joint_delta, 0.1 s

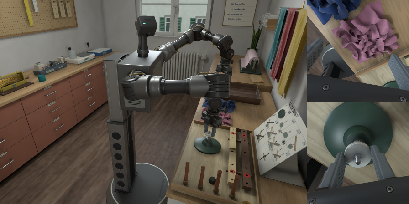R joints 101 12 -114 107 -67 4 138, 468 -94 109, 0 0 -100, 72 -69 0, 43. L joints 126 36 -130 94 -72 27 0, 551 350 272, 0 0 -100, 61 -79 0, 110. Torso joints 740. Base. Camera 353 -1089 789, -19 87 -45, 98 22 0

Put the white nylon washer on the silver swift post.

R479498491491508478493490 B500500500
